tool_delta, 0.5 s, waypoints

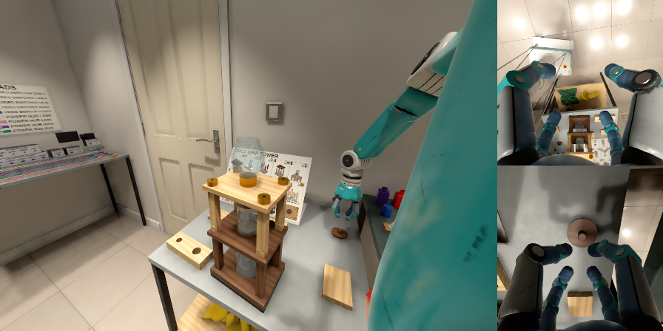R 355 384 524, -1 100 0, 29 1 -96, 30, tips 0 -22 123, 22 0 123, 0 21 123, -21 0 123. L -383 -50 -189, 0 100 0, -98 0 -18, 77, tips 0 45 123, 45 0 123, 0 -46 123, -46 0 123. Base. Head -50 20. Camera 485, 0 34 94, 100 0 0

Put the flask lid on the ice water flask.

R504501572501500500501t500500500i500500500m500500500r500500500 L500500500500500500501t500500500i500500500m500499500r500500500 B500500500
